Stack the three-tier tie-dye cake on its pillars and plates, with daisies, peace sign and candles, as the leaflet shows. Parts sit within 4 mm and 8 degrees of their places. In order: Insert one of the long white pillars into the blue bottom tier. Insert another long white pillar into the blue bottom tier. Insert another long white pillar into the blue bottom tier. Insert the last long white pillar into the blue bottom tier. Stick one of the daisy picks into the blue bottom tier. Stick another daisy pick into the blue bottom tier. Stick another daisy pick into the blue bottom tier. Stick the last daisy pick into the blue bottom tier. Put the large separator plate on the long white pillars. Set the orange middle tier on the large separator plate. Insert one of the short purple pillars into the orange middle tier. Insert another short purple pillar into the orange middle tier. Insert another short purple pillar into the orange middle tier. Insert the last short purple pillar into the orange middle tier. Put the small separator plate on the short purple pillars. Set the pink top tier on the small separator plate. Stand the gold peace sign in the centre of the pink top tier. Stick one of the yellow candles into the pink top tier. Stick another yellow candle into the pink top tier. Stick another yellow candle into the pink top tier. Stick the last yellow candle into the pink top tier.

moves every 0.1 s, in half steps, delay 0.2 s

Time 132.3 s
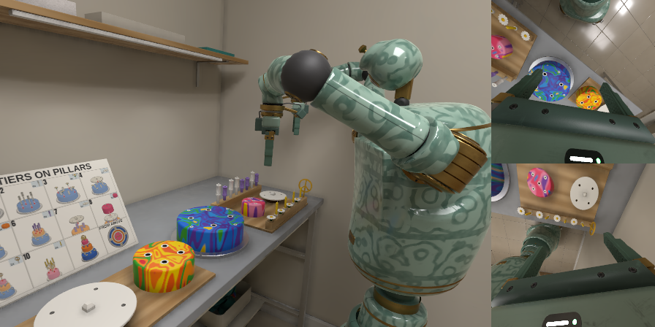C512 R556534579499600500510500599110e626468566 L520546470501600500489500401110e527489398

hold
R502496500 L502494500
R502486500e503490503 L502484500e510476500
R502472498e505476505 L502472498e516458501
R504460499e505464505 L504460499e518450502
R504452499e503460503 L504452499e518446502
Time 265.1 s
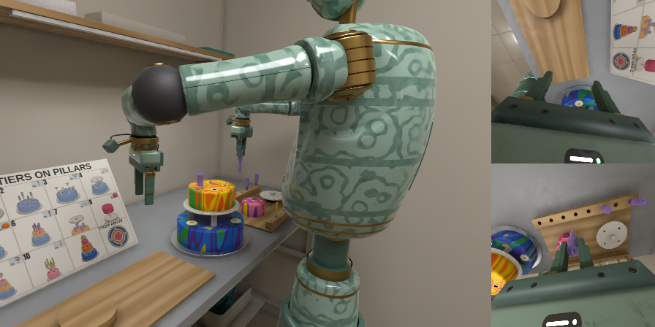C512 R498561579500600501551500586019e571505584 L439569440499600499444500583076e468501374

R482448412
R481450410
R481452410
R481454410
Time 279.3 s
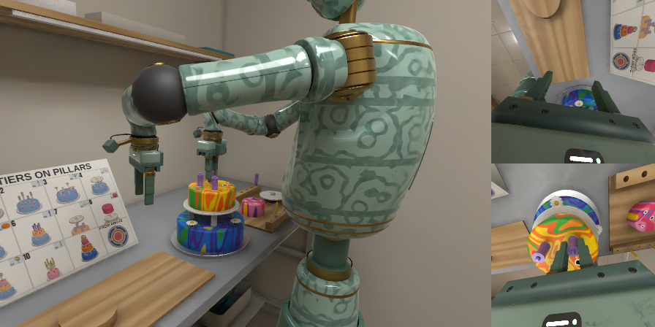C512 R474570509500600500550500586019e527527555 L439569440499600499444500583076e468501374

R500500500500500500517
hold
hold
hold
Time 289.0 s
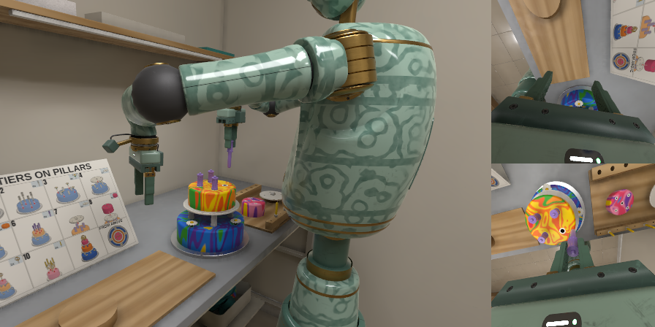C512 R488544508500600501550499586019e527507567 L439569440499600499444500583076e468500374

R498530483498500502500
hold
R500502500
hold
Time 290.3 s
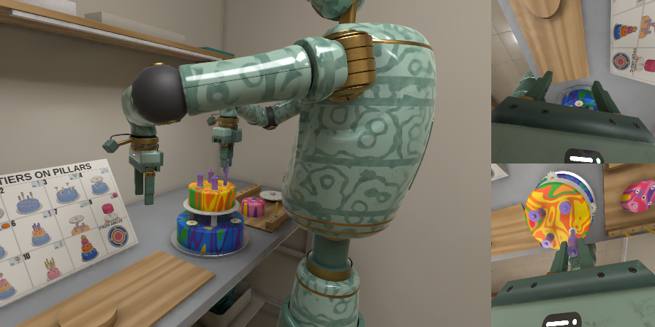C512 R487558501500600500550500586019e525520559 L439569440499600499444500583076e468501374

R500538500
R500526500
R502512500
hold
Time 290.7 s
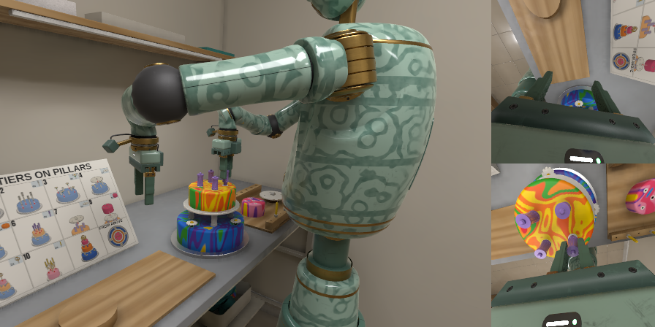C512 R487568501500600500550500587019e529527557 L439569440499600499444500583076e468501374

hold
hold
R500500500500500500517
hold
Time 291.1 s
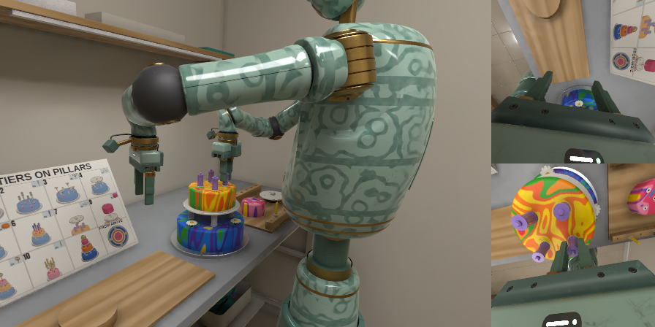C512 R487569501500600500550500586019e530529557 L439569440499600499444500583076e468501374

hold
hold
R500492500
R500480500
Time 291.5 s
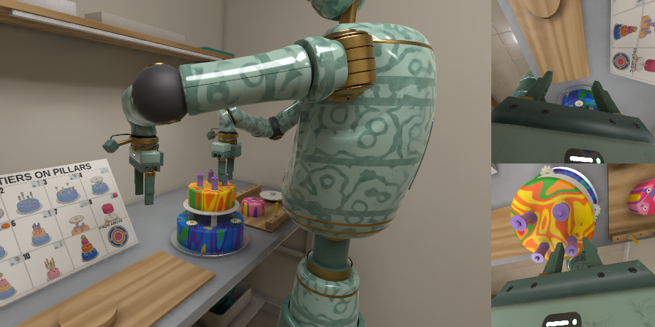C512 R487570501500600500550500586036e530529557 L439569440499600499444500583076e468501374

R502468500
R502460498e486476507
R505448507e486466515
R512434521e491450531
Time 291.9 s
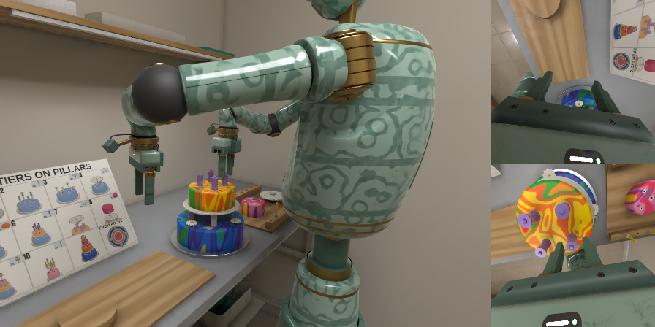C512 R487565502500600500550500587036e529526558 L439569440499600499444500583076e468501374

R523436546e512446546
R534448571e544454559
R542470589e572470565
R547496594e591488559
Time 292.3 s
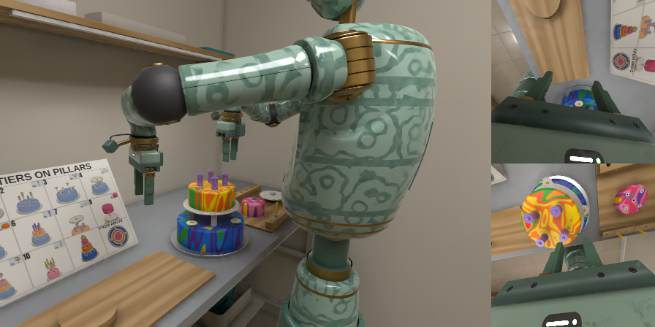C512 R490551508499600500550500586036e528516564 L439569440499600499444500583076e468501374

R547518594e604498549
R547532592500502498500e610500541
R548542590e610496532
R546546588e605486525
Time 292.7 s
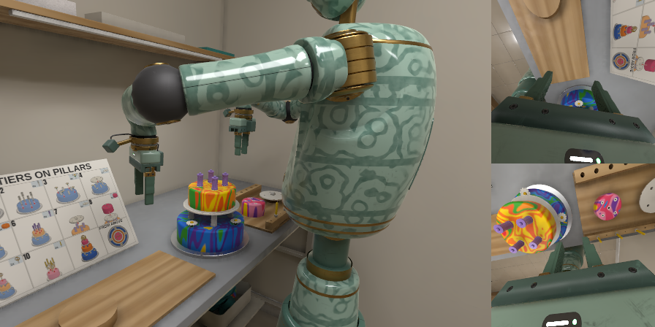C512 R500552528499600500550501586036e547513577 L439569440499600499444500583076e468501374

R546548588
R547550586
R546550582
R546552582
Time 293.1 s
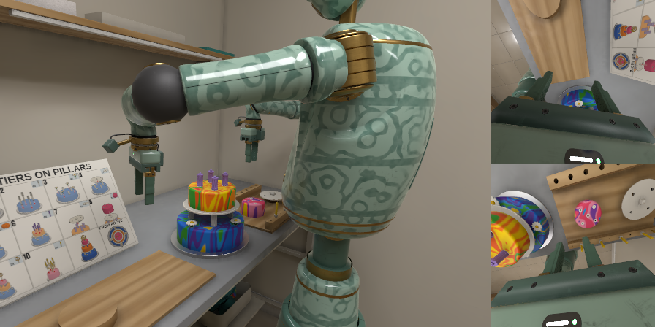C512 R510562548500600499551500586036e571509583 L439569440499600499444500583076e468501374

R546552582
R546554582
R546556580
R544556579
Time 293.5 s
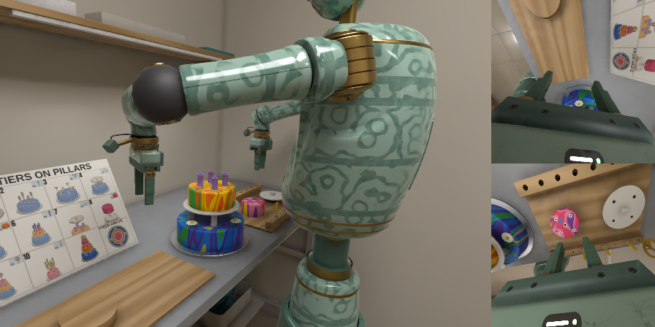C512 R520574566500600500551500586036e584497585 L439569440499600499444500583076e468501374

R544556577
R546558578
R545556575
R541556573
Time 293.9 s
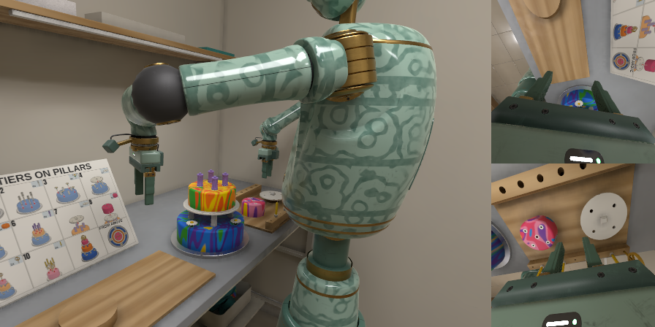C512 R529586583500600500551500586036e588489585 L439569440499600499444500583076e468501374

R534550559
R524536540
R514522521
hold
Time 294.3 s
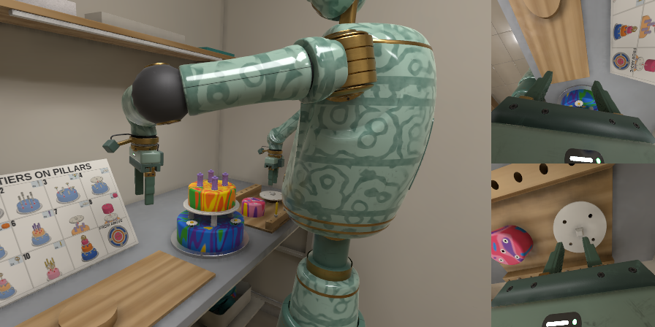C512 R538598598500600499551501586036e588492585 L439569440499600499444500583076e468501374

hold
hold
hold
hold
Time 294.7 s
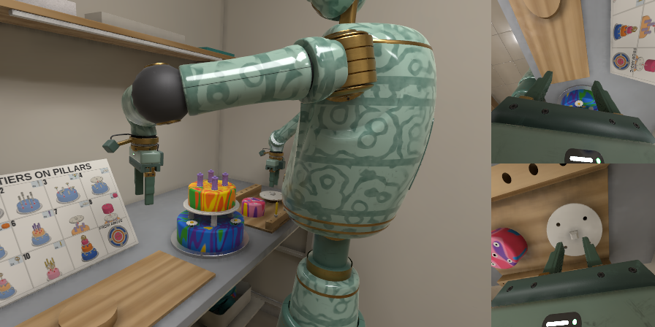C512 R539600599500600500551500586036e588494585 L439569440499600499444500583076e468501374

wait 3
R500512500
R502526502
R503536503
R502542502
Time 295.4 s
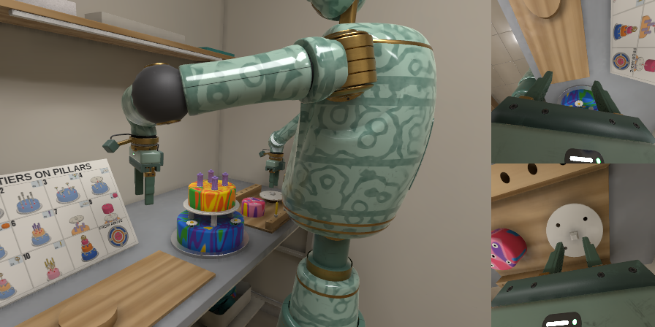C512 R539602600500600500551500586036e588495585 L439569440499600499444500583076e468501374

R500538500
R500528500
hold
R500502498
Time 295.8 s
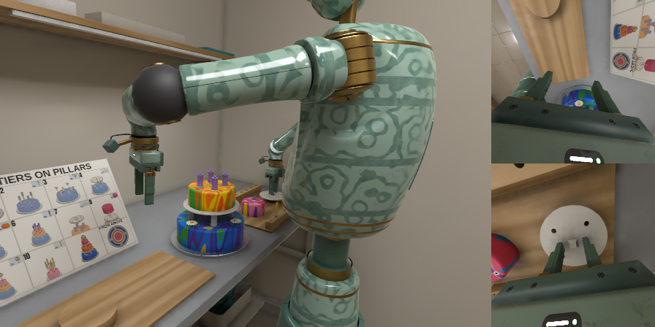C512 R539610600500600500551501586036e588504583 L439569440499600499444500583076e468501374

hold
R502500500
hold
R500500500500500498464
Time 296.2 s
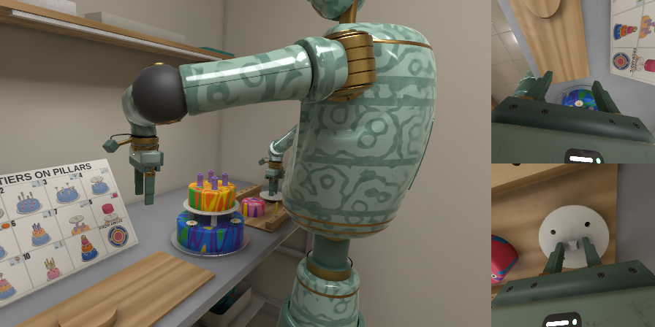C512 R539611600500600500551500586036e587505583 L439569440499600499444500583076e468501374

hold
hold
hold
R502496500
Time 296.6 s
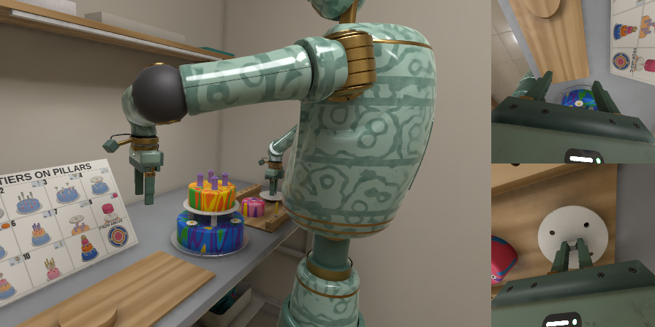C512 R539611600500600500551500586017e587506583 L439569440499600499444500583076e468501374

R502486500
R500472498
R495448493
R491424486
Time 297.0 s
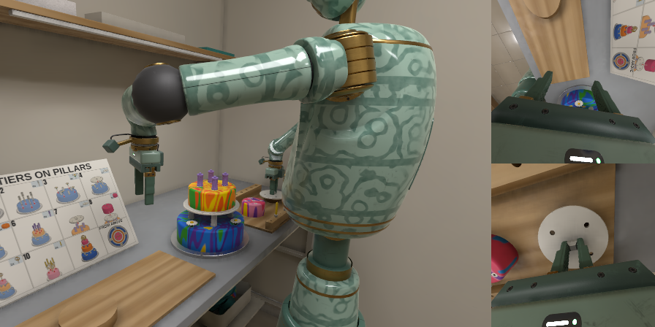C512 R539609600500600500551500586017e587504583 L439569440499600499444500583076e468501374

R480414469
R470414450
R460422438
R456428431
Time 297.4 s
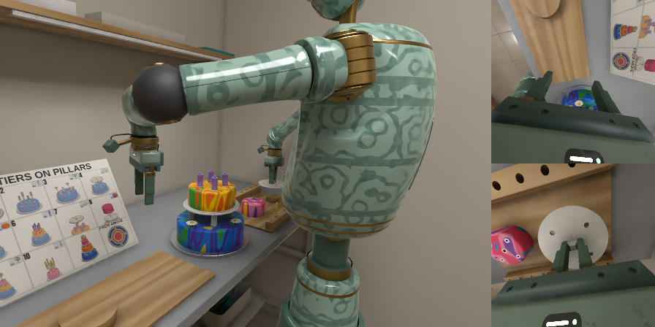C512 R536593595500600501551499586017e588491585 L439569440499600499444500583076e468501374

R454432429
R455432427
R455434427498500502500
R455436427
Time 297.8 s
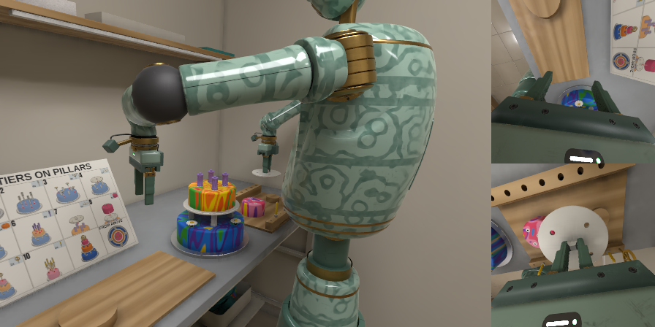C512 R527578580501600501551499586017e588485586 L439569440499600499444500583076e468501374

R452440422
R450448419
R447456417
R446462412
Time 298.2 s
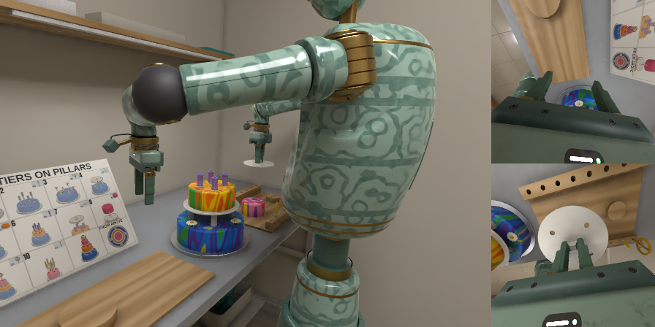C512 R517564564500600500551500586017e585493586 L439569440499600499444500583076e468501374

R444470410
R444476410
R445482406
R446488408
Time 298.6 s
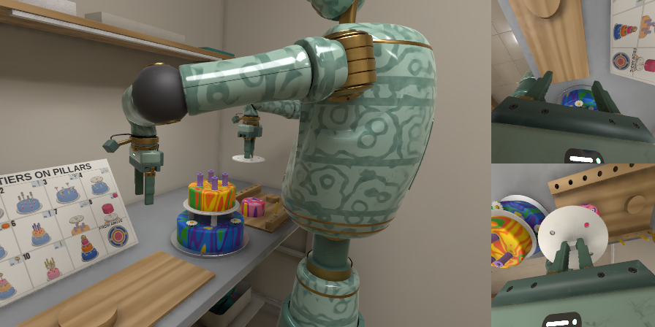C512 R505557545500600500551500586017e569511582 L439569440499600499444500583076e468501374

R446492408e399524455
R445494406e401520448
R446498408500498502500e408514443
R446500410e416512436
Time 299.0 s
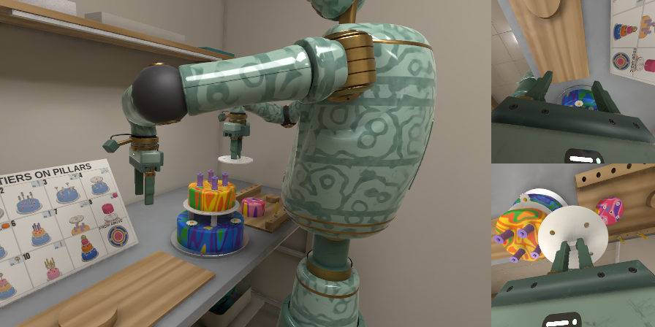C512 R492555525501600500551500586017e546517574 L439569440499600499444500583076e468501374

R449504413e427512433
R454508418e439512433
R467512437e458514448
R478512460
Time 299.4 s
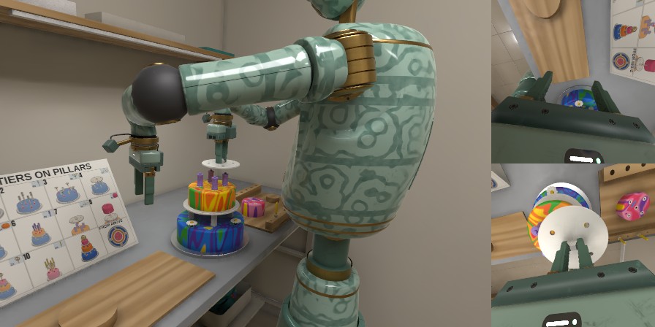C512 R481556505501600501550499587017e526519560 L439569440499600499444500583076e468500374

R489506483
hold
R502500500
hold
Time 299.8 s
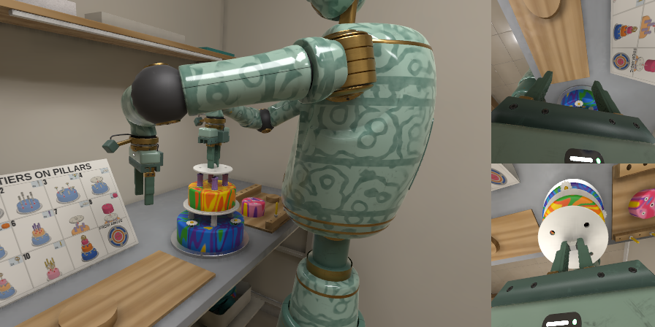C512 R476558498500600500550500587017e520521552 L439569440499600499444500583076e468501374

hold
hold
R500500502
R500506502
R502510502
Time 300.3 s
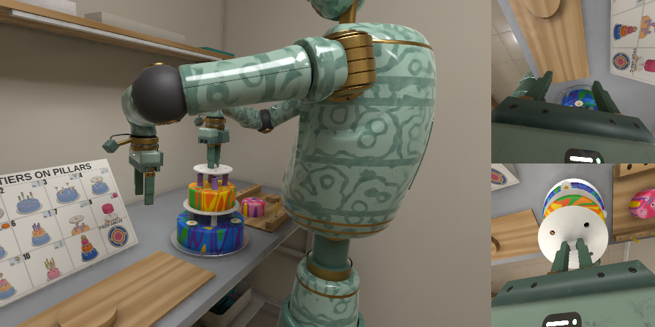C512 R476558498500600500550500587017e520522552 L439569440499600499444500583076e468501374

R502510500
R502510500
R500510500
R500508500
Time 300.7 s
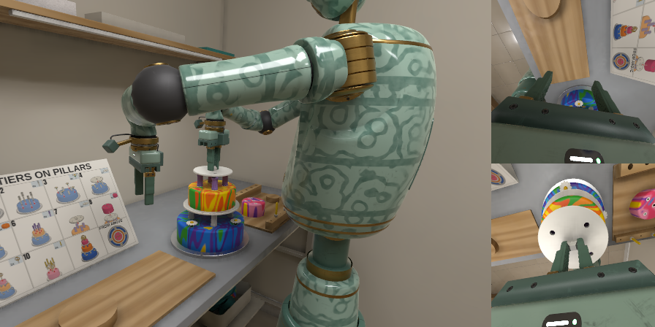C512 R476560498500600500550500587017e521523552 L439569440499600499444500583076e468501374

hold
hold
hold
hold
R502500500500500500540
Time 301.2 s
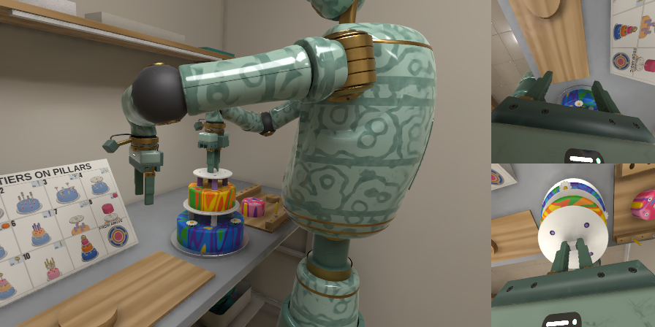C512 R476562498500600500550500587017e522524551 L439569440499600499444500583076e468501374

R502500500500500500540
R500500500500500500540
R500498500500500500540
R500498500500500500540
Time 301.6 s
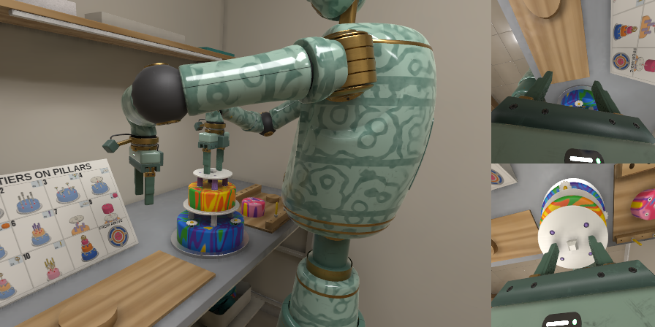C512 R476562499500600500550500587057e522524552 L439569440499600499444500583076e468501374

R502500500500500500540
R502500498500500500540
R502498498500500500530
R500498500
hold
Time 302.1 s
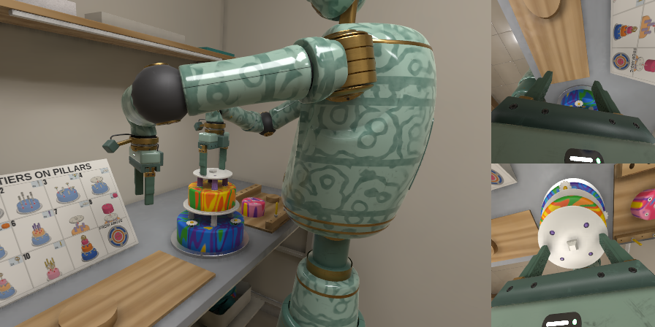C512 R476562499500600500550500587097e522524552 L439569440499600499444500583076e468501374

R500496500
R502482500
R503464503e492476510
R509446514e493462523
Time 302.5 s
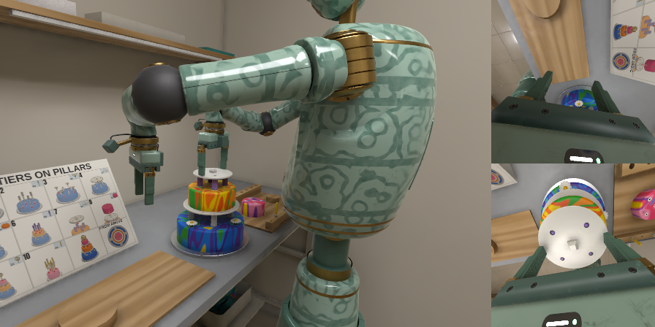C512 R476561499500600500550500587110e521524552 L439569440499600499444500583076e468501374

R520440531e504452540
R535450555e526458557
R547470574e551474565
R552498581e573496561
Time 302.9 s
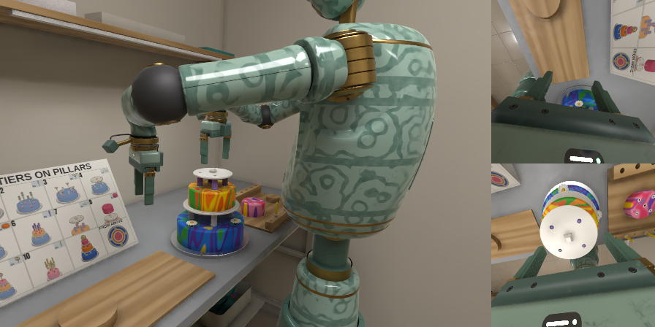C512 R478551502500600500550500586110e521516557 L439569440499600499444500583076e468501374

R552522579500502498500e585514553
R549542574
R548554572
R543560567
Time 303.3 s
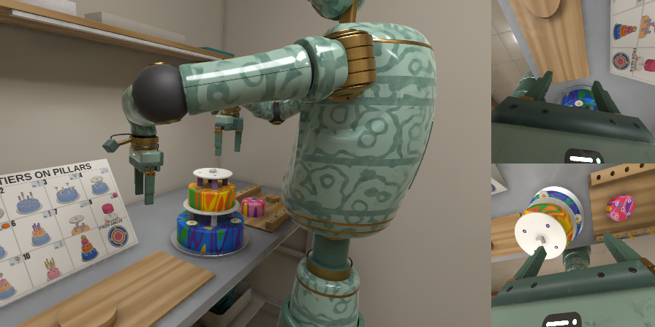C512 R489550518499600499551501586110e535515570 L439569440499600499444500583076e468500374

R541566564e591530514
R540570562
R540572558
R539574558
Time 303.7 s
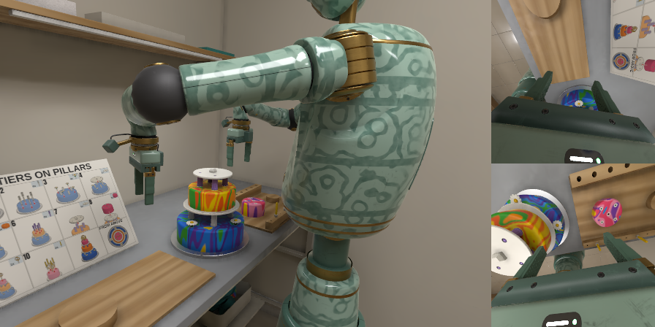C512 R498563533500600499551500586110e555521575 L439569440499600499444500583076e468501374

R535574555
R534576552
R532576548e550508495
R531572546
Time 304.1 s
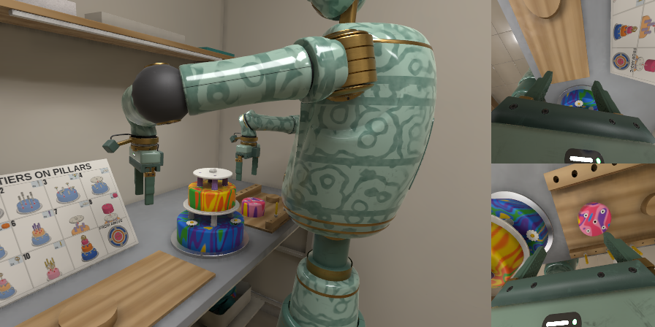C512 R506579546501600500551500586110e572523576 L439569440499600499444500583076e468500374

R526566539
R519550527
R510532512
R505514505
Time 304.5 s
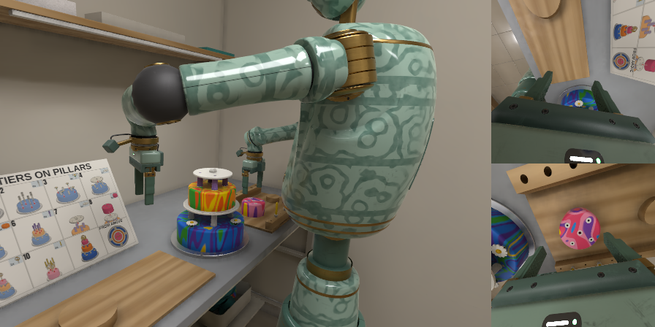C512 R513595556501600500551500586110e580524575 L439569440499600499444500583076e468501374

hold
hold
R500498498
R500502498
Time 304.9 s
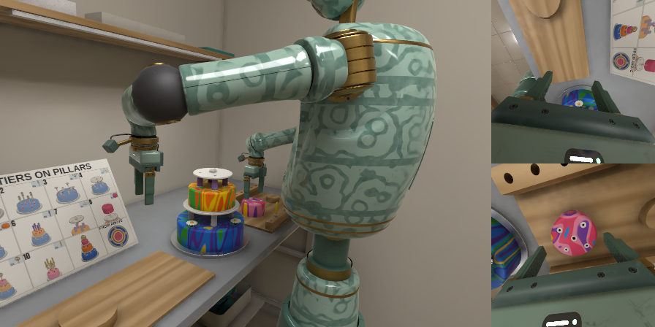C512 R514599558500600500551500586110e582525575 L439569440499600499444500583076e468500374

R500516500
R502532500
R502544500
R502548500
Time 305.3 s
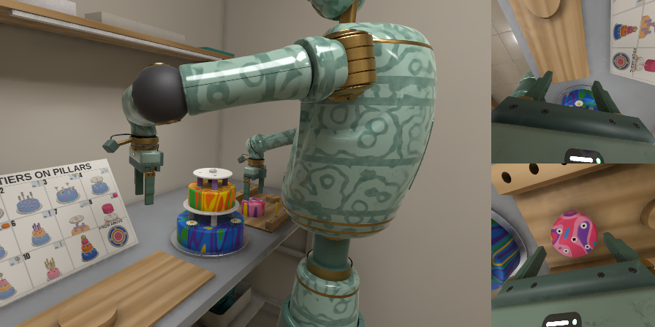C512 R514602558500600500551500586110e582526574 L439569440499600499444500583076e468500374

R502540500
R502528500
hold
R500502500
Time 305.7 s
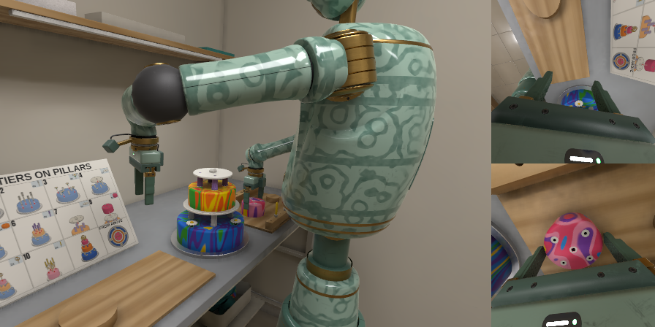C512 R515611558501600500551500586110e581531571 L439569440499600499444500583076e468501374

hold
hold
R500498500500500500483
hold
hold
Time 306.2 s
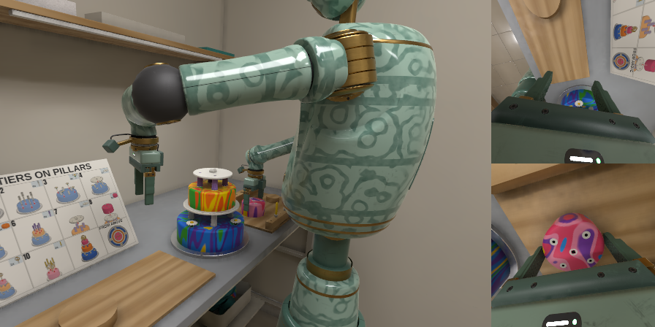C512 R514612558500600500551500586109e581532570 L439569440499600499444500583076e468500374

hold
R502496500500500500492
R502486500
R500468500
R498440498
R497416495
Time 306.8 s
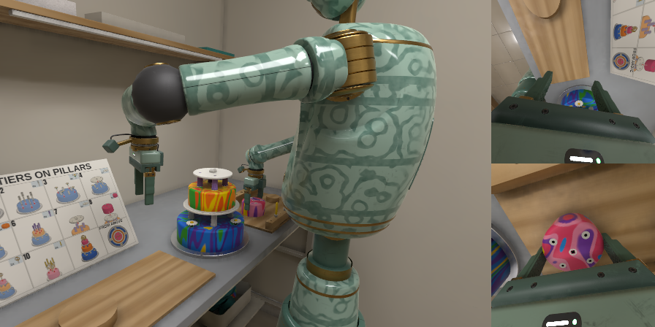C512 R515611558500600500551500586100e581531570 L439569440499600499444500583076e468501374

R490400488
R487396477
R481398467
R474400459
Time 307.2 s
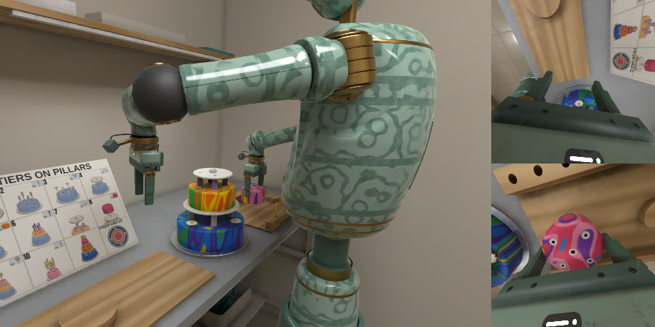C512 R514595557500600500551500586100e581523576 L439569440499600499444500583076e468500374

R469406454
R466410448
R462414440
R457422433e412502489
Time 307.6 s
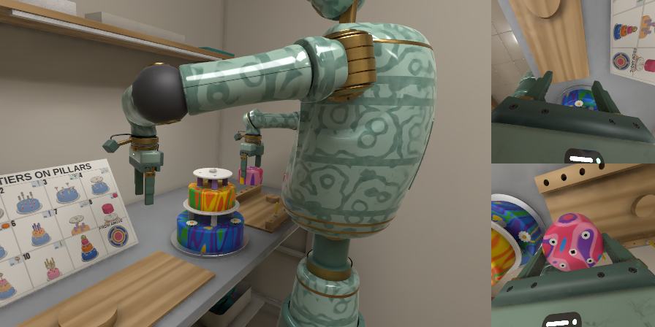C512 R508573549500600500551500586100e574518579 L439569440499600499444500583076e468500374

R455430427e401500482
R452436422
R448448419
R445458414
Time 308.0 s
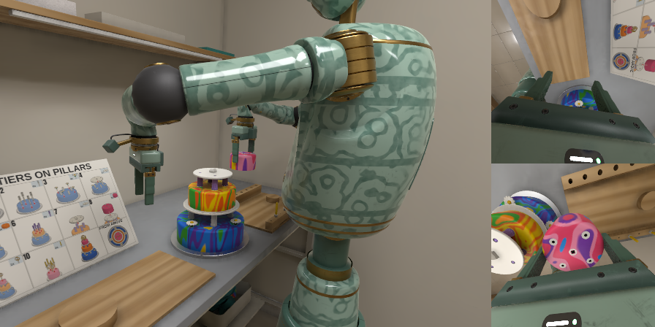C512 R500557535500600500551500586100e555517577 L439569440499600499444500583076e468501374

R446470412e401488448
R444478410e407490439
R448492413e421484442
R452502420
